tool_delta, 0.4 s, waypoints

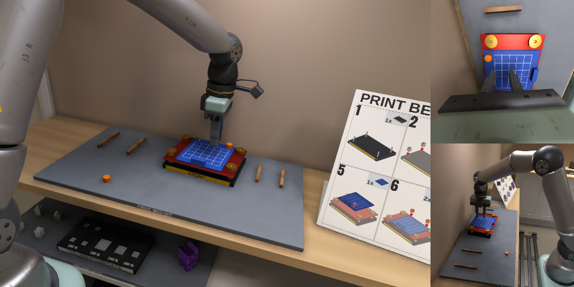R 31 327 649, 0 100 0, -24 0 -97, 30. Camera 1261, 4 46 88, 100 -9 0

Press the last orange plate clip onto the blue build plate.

R374604505500500479504
